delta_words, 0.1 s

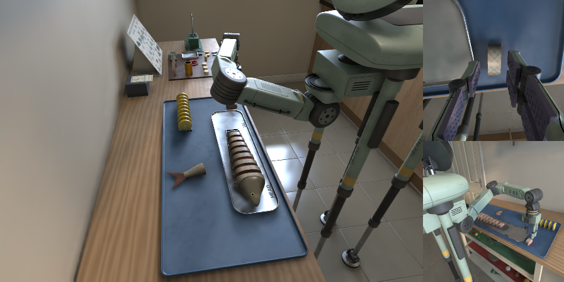R 73 618 1112, 0 100 0, 0 0 100, 34. Base. Camera 700, -2 63 78, 100 2 0

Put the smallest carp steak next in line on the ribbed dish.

R right 6 down 26 away 1 tipaway 0 B500500500
